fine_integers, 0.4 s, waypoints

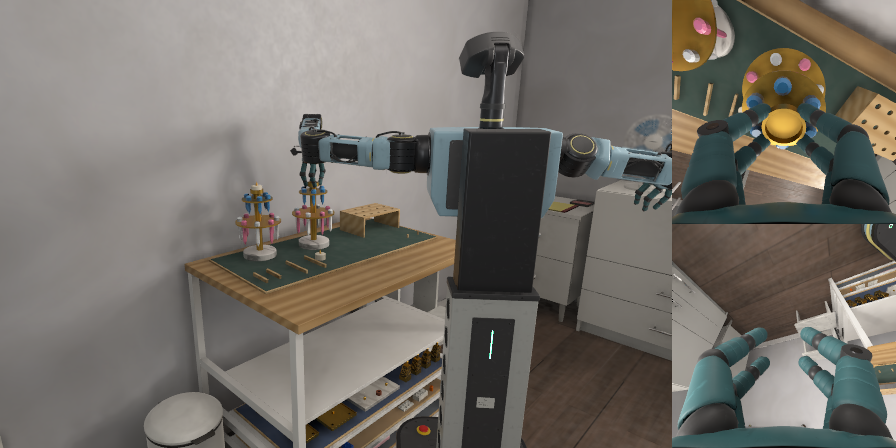R 401 -626 216, 37 18 -91, -45 90 0, 34, tips 18 -25 131, 19 25 131, -19 25 131, -19 -25 131. L 468 545 259, 0 0 -100, 94 -33 0, 26, tips 19 21 130, 19 -21 130, -19 -21 130, -19 21 130. Base. Camera -1276 296 606, 96 9 -28, 9 -100 0
40066,-62578,21556,-6246,26508,1301,3383,1850,-2492,13071,1857,2510,13137,-1857,2481,13104,-1857,-2461,13076,46806,54530,25862,-25561,-18171,-8,2635,1923,2125,12983,1857,-2130,12996,-1857,-2148,13012,-1857,2082,13003,0,0,0

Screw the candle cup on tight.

40084,-62595,21522,-6247,26509,1292,3341,1849,-2498,13067,1857,2468,13119,-1857,2500,13075,-1857,-2494,13061,46778,54562,25215,-30797,-5915,-39,995,1877,194,12231,1857,1048,11431,-1857,993,11439,-1857,-1078,11450,-2,3,-10
